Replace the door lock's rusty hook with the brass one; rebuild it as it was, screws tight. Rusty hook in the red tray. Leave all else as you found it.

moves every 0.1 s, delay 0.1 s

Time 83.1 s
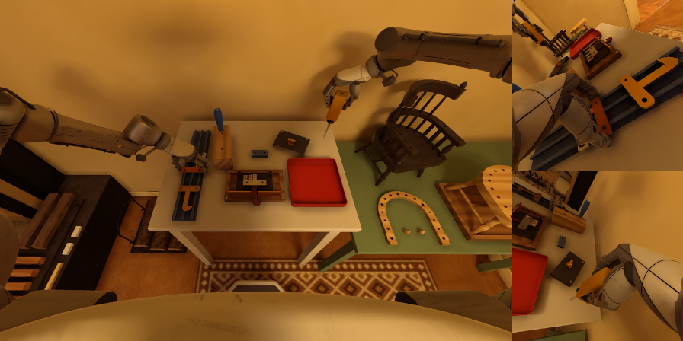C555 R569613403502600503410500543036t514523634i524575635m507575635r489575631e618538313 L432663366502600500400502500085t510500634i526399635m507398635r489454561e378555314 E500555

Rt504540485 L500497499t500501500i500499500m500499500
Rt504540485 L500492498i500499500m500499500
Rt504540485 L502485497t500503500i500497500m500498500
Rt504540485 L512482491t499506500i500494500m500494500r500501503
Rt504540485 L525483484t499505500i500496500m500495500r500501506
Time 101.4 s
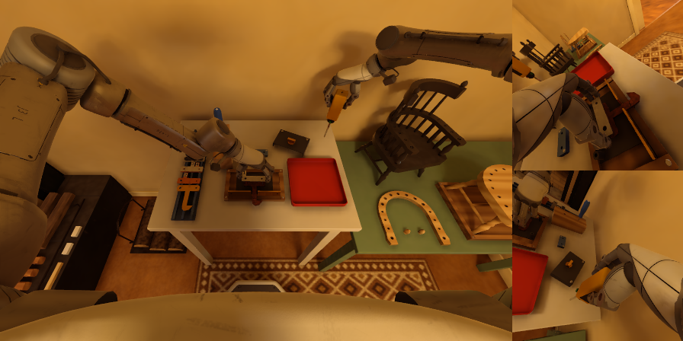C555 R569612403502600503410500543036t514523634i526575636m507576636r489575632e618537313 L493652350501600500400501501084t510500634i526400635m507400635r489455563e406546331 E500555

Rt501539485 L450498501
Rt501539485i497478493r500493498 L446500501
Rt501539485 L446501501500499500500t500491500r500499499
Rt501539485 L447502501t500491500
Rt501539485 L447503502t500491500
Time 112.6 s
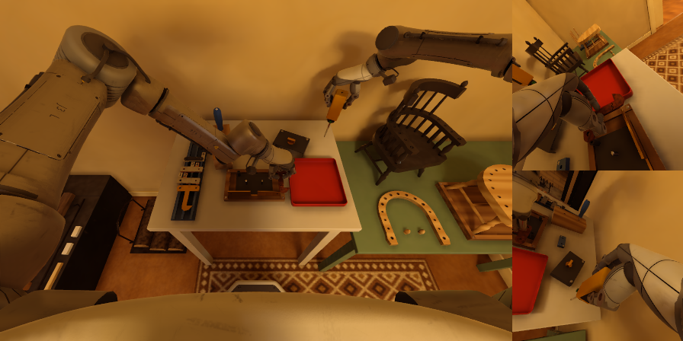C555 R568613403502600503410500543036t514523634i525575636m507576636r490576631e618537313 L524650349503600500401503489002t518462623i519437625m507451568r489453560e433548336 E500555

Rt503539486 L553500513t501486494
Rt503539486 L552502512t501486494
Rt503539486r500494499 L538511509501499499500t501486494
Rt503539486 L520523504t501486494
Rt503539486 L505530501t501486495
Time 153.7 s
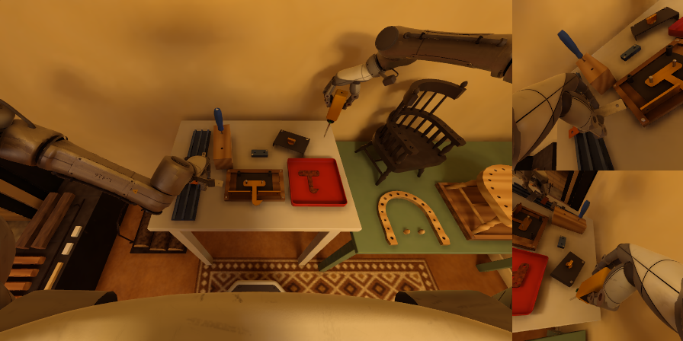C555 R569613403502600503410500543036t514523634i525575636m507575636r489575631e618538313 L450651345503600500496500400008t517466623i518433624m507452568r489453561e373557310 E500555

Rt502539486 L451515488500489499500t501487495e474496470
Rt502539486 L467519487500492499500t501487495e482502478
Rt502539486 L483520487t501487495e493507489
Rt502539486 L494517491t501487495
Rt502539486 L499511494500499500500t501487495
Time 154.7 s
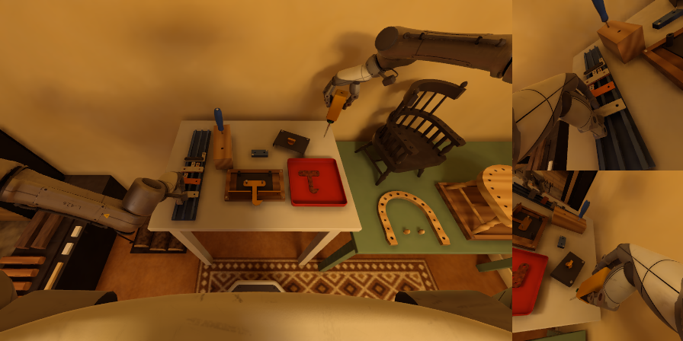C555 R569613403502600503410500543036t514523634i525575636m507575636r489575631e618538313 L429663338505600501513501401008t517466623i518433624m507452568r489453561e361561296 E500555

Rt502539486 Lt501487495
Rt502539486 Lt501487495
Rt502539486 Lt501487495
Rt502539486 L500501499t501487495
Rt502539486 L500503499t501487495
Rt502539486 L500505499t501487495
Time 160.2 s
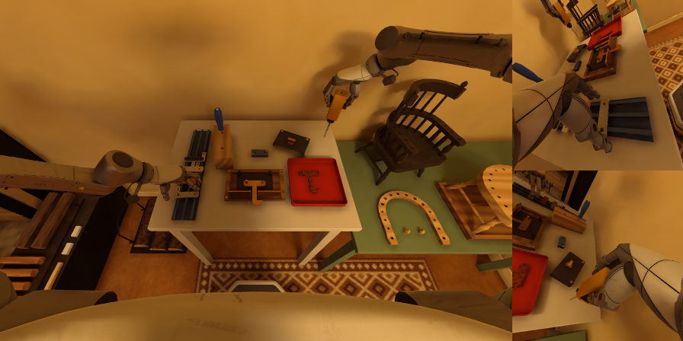C555 R569613403502600503410500543036t514523634i525575636m506575635r489575631e618538313 L431657337503600500410503457093t509506634i525400638m507392636r489457572e355553288 E500555

Rt504539486 L501501500500519501500i501492497
Rt504539486 L501501500500519501500i501497499
Rt504539486 L501501501500519500500i501492497
Rt504539486 L501504500500517500500i500497499
Rt504539486 L501509500500513501500i500497499
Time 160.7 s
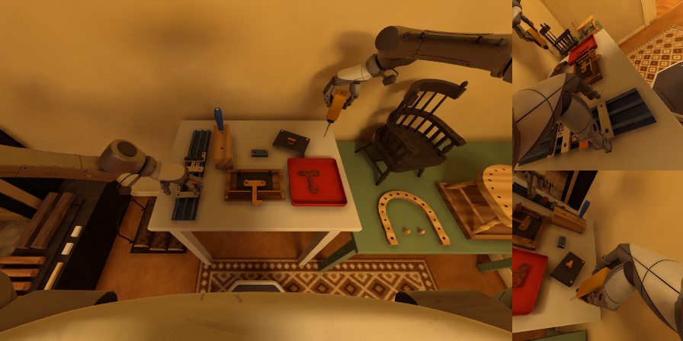C555 R569613403502600503410500543036t514523634i525575636m506575635r489575631e618538313 L432657337502600500401502489094t509506634i525399638m507392636r489457572e358555292 E500555

Rt504539486 L501513499500508501500i500497499
Rt504539486 L500515499500504500500i501492497
Rt504539486r500493498 L500511499i501491497
Rt504539486 L500506499i500496498
Rt504539486
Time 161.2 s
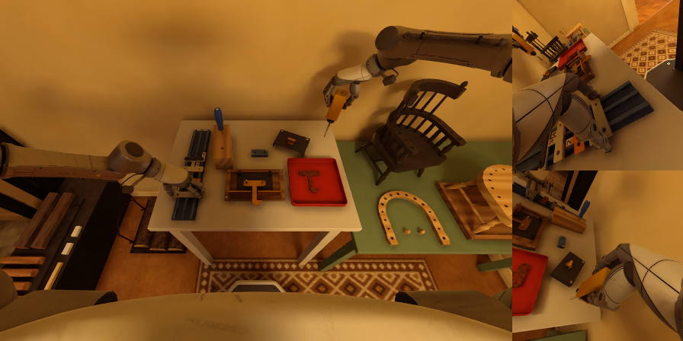C555 R569613403502600503410500543036t514523634i525575636m506575635r489575631e618538313 L432663338502600499400502497095t509506634i525398638m507392636r489457572e360559294 E500555

Rt504539486r500494498 Li500497499
Rt504539486m500488496 Li500497499
Rt504539486i498477492 Li501493498
Rt504539486 Lt500501500m500498500
Rt504539486r500495499 L500498499
Rt504539486 L500495499t500501500i500493498
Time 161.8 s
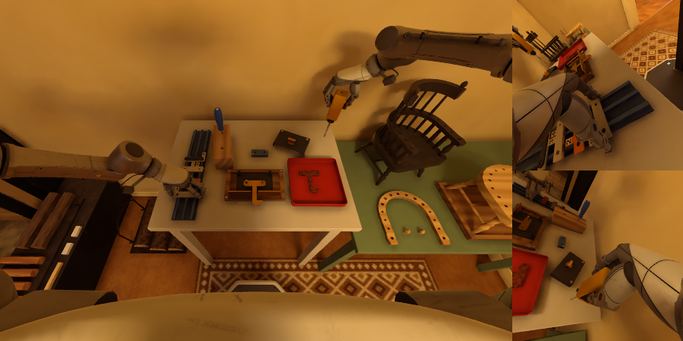C555 R569613403502600503410500543036t514523634i525575635m507575635r489575631e618538313 L432662338502600499400502497096t509507634i525398638m507391636r489457572e359559294 E500555

Rt504539486 L500493499i500493498
Rt504539486 L500493499
Rt504539486r500494498 L500495499
Rt504539486 L500498499
Rt504539486
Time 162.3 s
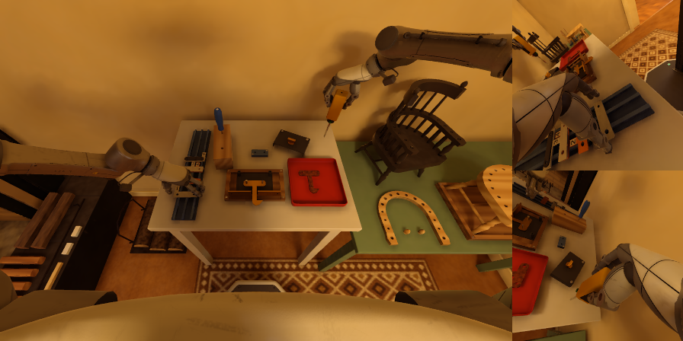C555 R569613403502600503410500543036t514523634i526575635m507575635r489575631e618538313 L432659338502600500400502497098t509507634i525395637m507391636r489457572e359557294 E500555

Rt504539486r500495499
Rt504539486
Rt505539486
Rt505539486
Rt505539486i497477492
Rt505539486 Li501493498
Rt505539486 L499498499t501497500i501497499m500503500
Rt505539486 L497495500501502500500t501493500i501501499m500507500
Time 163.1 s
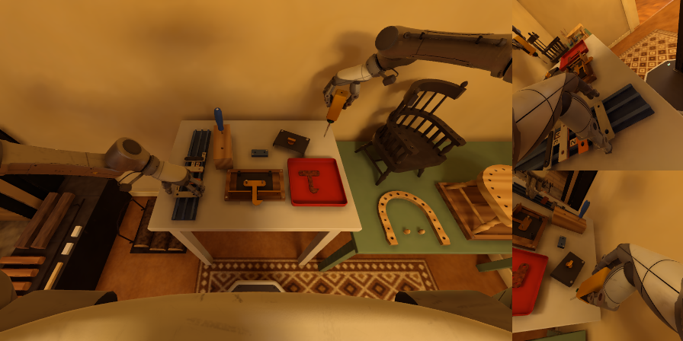C555 R569613403502600503410500543036t514523634i525575635m507575635r489575631e618538313 L432659338502600499400502497100t509507634i525392636m507391636r489457572e359557294 E500555

Rt505539486 L497495500t502491500i500507499m500510500
Rt505539486 Lt501495500m500504500
Rt505539486 Lt501497500i500503498m500504500
Rt505539486 Lt500497500i500499499m500503500
Rt505539486 Li500503500
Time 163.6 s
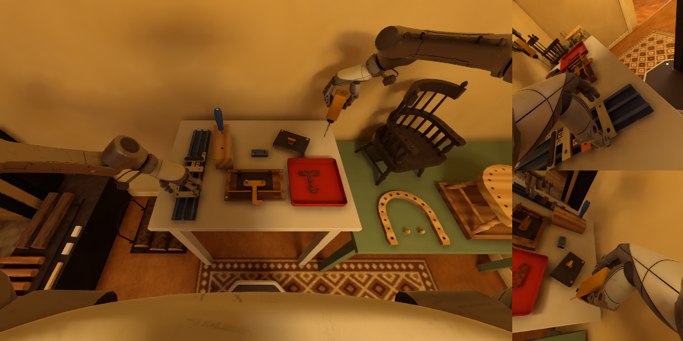C555 R569613403502600503410500543036t514523634i525575635m507575635r489575631e618538313 L431658338502600500400502499082t511498634i526400636m507400636r489457572e358556293 E500555

Rt505539486 Lt500497500i500502500m500501500r500500499
Rt505539486 Lt500501500i500499500r500500499
Rt505539486 Lt500501500i500499500r499500500
Rt505539486 Lt500496500i500503500m500503499r500500499
Rt505539486 Lt500497500i500502500m500501500r501500500
Rt505539486 Lt499503500i500497500m500496500r501500500
Rt505539486 Lt498510500i500491500m500490500r500500501
Rt505539486 Lt498510500i500491500m500491500
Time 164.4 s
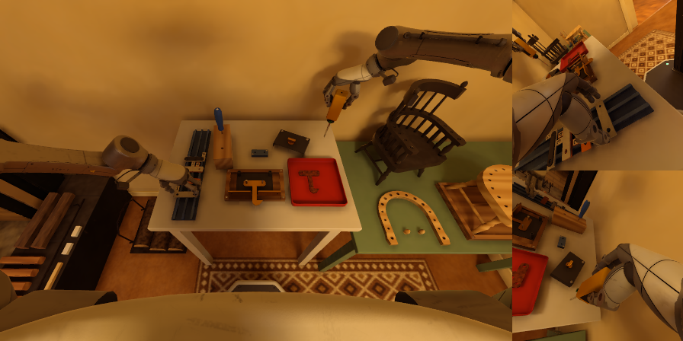C555 R569613403502600503410500543036t514523634i525575635m507575635r489575631e618538313 L431658338502600500400502499080t511496634i526400636m507401635r490457571e358556293 E500555

Rt505539486 Li500495500m500494500
Rt505539486
Rt505539486
Rt505539486
Rt505539486 L500503499
Rt505539486 L500506499
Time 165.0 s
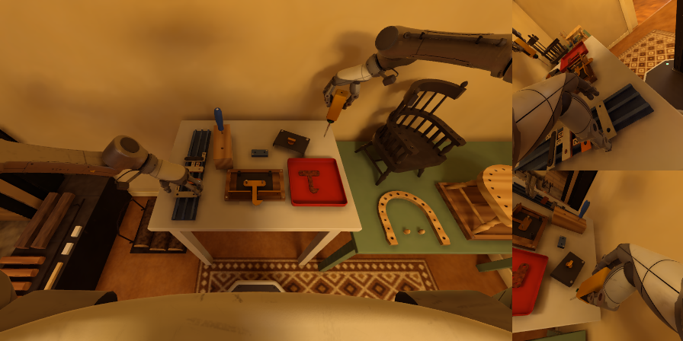C555 R569613403502600503410500543036t514523634i525575635m507575635r489575631e618538313 L431658338502600500400502499096t510505634i526393636m507393635r489457571e358556293 E500555

Rt505539486 L500508499
Rt505539486 L500508499
Rt505539486 L500508499
Rt505539486 L500508499
Rt505539486 L500506499
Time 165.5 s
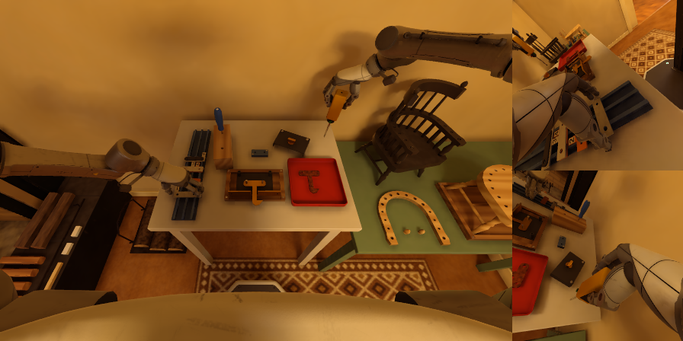C555 R569613403502600503410500543036t514523634i525575635m507575635r489575631e618538313 L431662338502600500400502499096t510505634i526393636m507393635r489457571e359559294 E500555

Rt505539486
Rt505539486
Rt505539486
Rt505539486
Rt505539486
Rt505539486 Lt500501500
Rt505539486 L501501499t500498500i500503500m500504500
Rt505539486 L501502499t501497500i500504500m500505500
Rt505539486 L501502499i500504500
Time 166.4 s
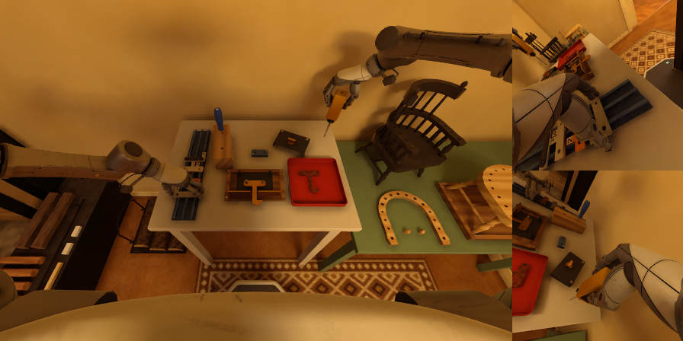C555 R569613403502600503410500543036t514523634i525575635m507575635r489575631e618538313 L431663338502600500400502499093t510504634i526395636m507395635r489457571e359559294 E500555

Rt506539486 Lt500497500i500504500m500505500
Rt506539486 Lt501497500i500504500m500505500
Rt506539486 Li500504500m500505500
Rt506539486 Lt500501500i500499500m499500500
Rt506539486 Lt500496501i500500501m500501500r500500499
Rt506539486 Lt500490501i500502500m500503500r500500497
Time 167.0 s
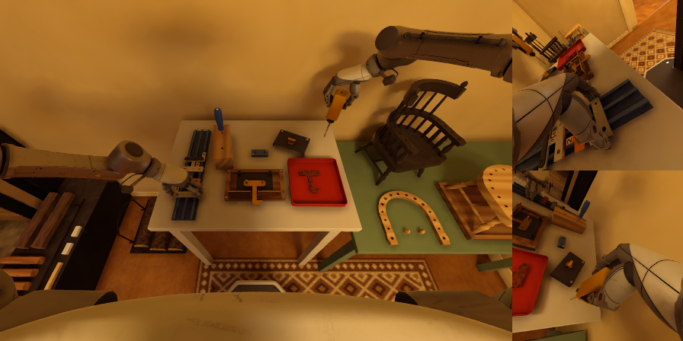C555 R569613403502600503410500543036t514523634i525575635m507575635r489575631e618538313 L431663338502600500400502499087t510502634i526399636m506400635r489457571e359560294 E500555

Rt506539486 Lt500490501i500504500
Rt506539486 Lt500492501m500504500r500500497
Rt506539486 Lt500494501m500505500r500500497
Rt506539486 Lt500493501r500500497
Rt506539486 Lt500493501r500500497
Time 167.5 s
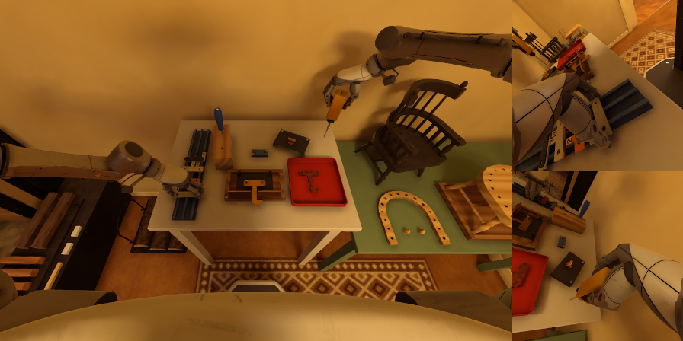C555 R569613403502600503410500543036t514523634i525575635m507575635r489575631e618538313 L431663338502600500400502499084t510500634i526400636m507400636r489457566e359560294 E500555

Rt506539486 L500495499t500492500r500499497
Rt506539486 L501487499t500493500r500499497
Rt506539486 L511482502t500493500r500499497
Rt506539486 L524480505t499493501
Rt506539486 L538482509t500492501r500499498
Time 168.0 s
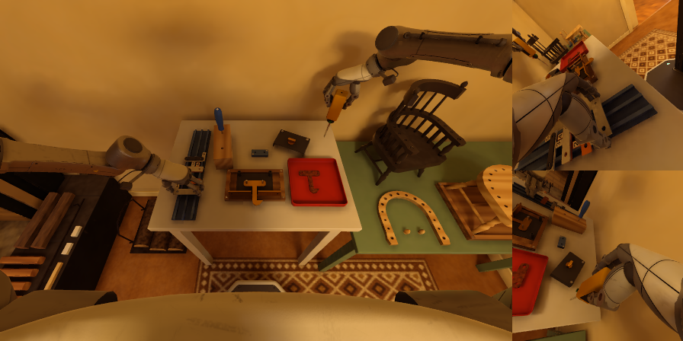C555 R569612403502600503410500543036t514523634i525575635m507575635r489575631e618538313 L436656339502600500400502499084t510500634i526400636m507400636r489455562e361555297 E500555

Rt506539486 L545484511t500491501i499504501m500505500
Rt506539486 L550488511t500491500i499504500r500498499
Rt506539486 L551491510500501500500t500491500
Rt506539486 L552494508t500492500i500504500
Rt506539486 L552497507t500491501
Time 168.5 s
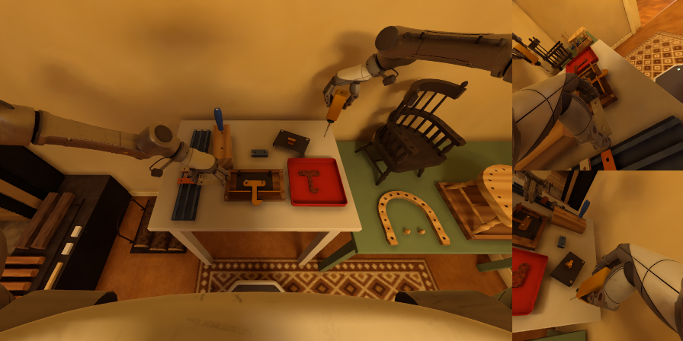C555 R569613403502600503410500543036t514523634i525575635m507575635r489575631e618537313 L461650345501600500400501500084t510500634i525400635m507400636r489453560e375551313 E500555

Rt506539486 L553500505500500500500t499491501
Rt506539486 L553500505t499491501
Rt506539486 L551500506t499491501
Rt506539486 L549500506t499491501
Rt506539486 L539504504t499491501
